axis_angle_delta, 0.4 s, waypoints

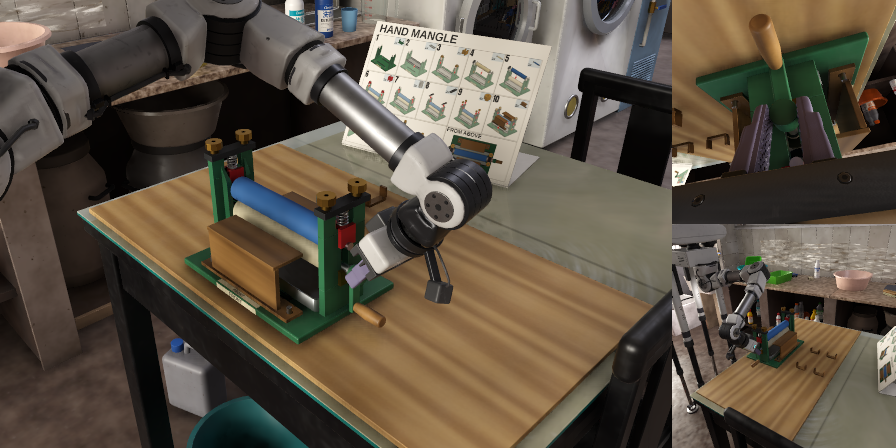R 674 -142 100, -2 62 -78, -100 0 3, 23. Base. Camera 129 -673 609, 59 64 -49, 73 -68 0

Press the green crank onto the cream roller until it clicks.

position: 0.0 0.0 -0.1; gripper: 3.8
base: 0.0 0.0 0.0
